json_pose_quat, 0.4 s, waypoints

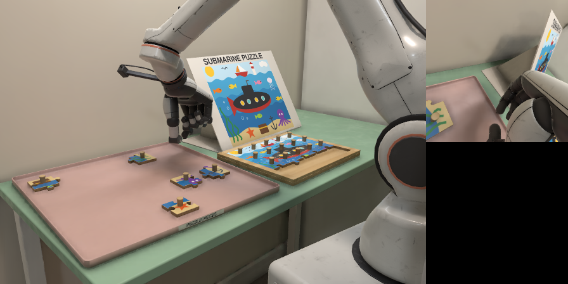R 690 45 58, 0 -2 -100, 59 -81 2, 10, tips 24 44 155, 25 89 156, 9 61 105, -14 57 94, -30 56 84. Base. Camera -204 538 374, 80 -53 -30, -55 -83 -1
{"arm": {"position": [0.690, 0.045, 0.058], "rotation": [0.009, 0.950, 0.311, -0.003], "gripper": 0.010, "thumb": [0.024, 0.044, 0.155], "index": [0.025, 0.089, 0.156], "middle": [0.009, 0.061, 0.105], "ring": [-0.014, 0.057, 0.094], "little": [-0.030, 0.056, 0.084]}, "base": [0.000, 0.000, 0.000]}

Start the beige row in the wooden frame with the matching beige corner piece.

{"arm": {"position": [0.740, 0.126, 0.046], "rotation": [-0.002, 0.950, 0.312, -0.003], "index": [0.025, 0.088, 0.156], "middle": [0.009, 0.061, 0.106]}}
